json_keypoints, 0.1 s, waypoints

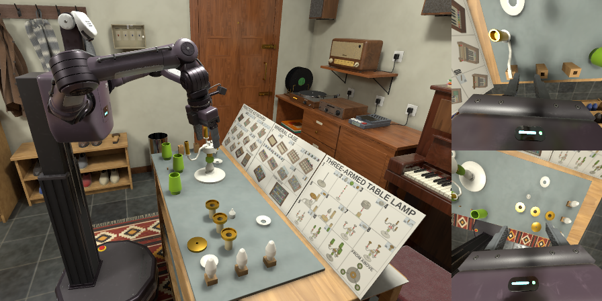R 529 -361 371, 18 11 -98, 53 -85 0, 80. L 576 320 135, 0 5 -100, -100 -6 0, 31. Base. Camera 450 -1202 714, 15 90 -41, 99 -16 1
{"right": {"points": [507.0, -374.5, 487.9, 502.4, -318.5, 370.6, 555.5, -403.6, 370.8]}, "left": {"points": [576.1, 313.9, 254.6, 550.3, 318.1, 134.8, 600.8, 321.3, 134.7]}, "base": [0.0, 0.0, 0.000]}

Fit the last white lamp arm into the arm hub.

{"right": {"points": [507.6, -375.5, 487.4, 502.8, -319.5, 370.1, 556.0, -404.6, 370.2]}, "left": {"points": [620.3, 334.4, 234.5, 594.6, 336.2, 114.6, 644.3, 345.9, 114.8]}, "base": [0.1, 0.2, 0.000]}
